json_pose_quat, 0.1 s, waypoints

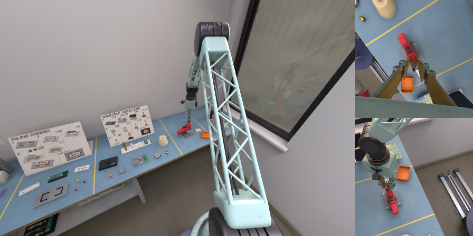R 811 -360 165, 0 0 -100, 79 -61 0, 34. Camera 57 169 866, 71 -38 -59, -47 -88 0
{"arm": {"position": [0.811, -0.360, 0.165], "rotation": [0.000, 0.897, 0.441, 0.001], "gripper": 0.034}}

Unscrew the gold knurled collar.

{"arm": {"rotation": [0.000, 0.940, 0.340, 0.000]}}
